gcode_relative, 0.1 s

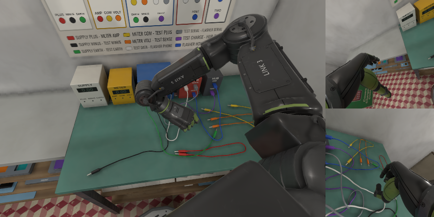R 353 -286 74, 7 -26 -96, -77 -62 12, 9, tips 17 30 106, 18 64 107, 7 43 74, -10 40 66, -22 39 59. L 332 327 257, 0 -1 -100, -100 0 0, 96, tips 15 12 123, 21 -106 124, 4 -106 125, -13 -107 122, -28 -104 102. Base. Head -29 50. Camera 90 -36 571, 57 -32 -76, -49 -87 0

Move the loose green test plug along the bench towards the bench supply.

T1 G91 G1 X-24.6 Y-11.5 Z-2.1 A0.9 B-1.0 C-3.7 S9.8
